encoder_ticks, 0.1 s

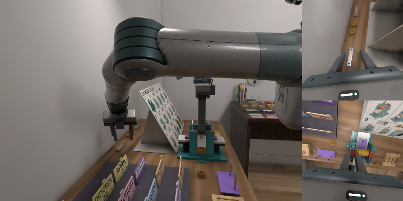R joints 102 5 -95 121 -82 81 -76, 387 74 133, 0 0 -100, 18 -98 0, 20. L joints 98 33 -119 89 -70 31 -19, 730 85 52, 26 -53 -81, -90 -45 0, 60. Torso joints 662. Camera 281 793 363, 39 -90 -17, -92 -39 -3
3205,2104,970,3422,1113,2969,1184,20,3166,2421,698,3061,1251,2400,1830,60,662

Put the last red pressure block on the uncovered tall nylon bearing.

3195,2102,960,3423,1098,2964,1187,0,3166,2421,698,3061,1251,2400,1830,60,662
